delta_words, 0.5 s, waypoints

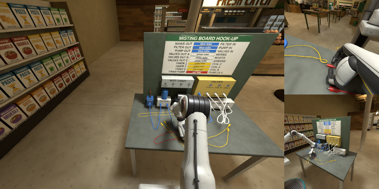R 422 804 481, 47 88 2, 4 0 -100, 10, tips 24 44 154, 25 89 157, 9 62 106, -14 57 94, -30 55 85. Base. Camera 1584, 0 59 81, 100 0 0

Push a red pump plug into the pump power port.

R right 0 tipaway 0 close 8t500505500i501495500m500500500r500500500l501500499 B500501500
